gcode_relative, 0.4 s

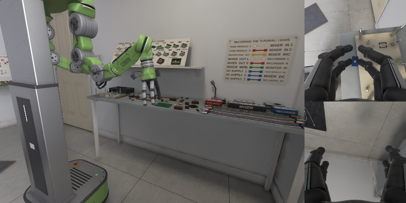R 64 -649 952, -1 -20 -98, 98 21 -5, 126, tips 18 -74 147, 18 74 147, -18 74 147, -18 -74 147. L 560 212 889, 4 62 -79, 99 -13 -4, 10, tips 18 13 146, 18 -13 147, -18 -13 147, -18 14 147. Base. Camera -529 -930 1107, 87 42 -24, 44 -90 2

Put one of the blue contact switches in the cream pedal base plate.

T2 G91 G1 X45.1 Y-9.6 Z-12.5 A2.6 B1.3 C-29.1 S9.5
T2 M100 (middle) 0.0 0.2 -0.9
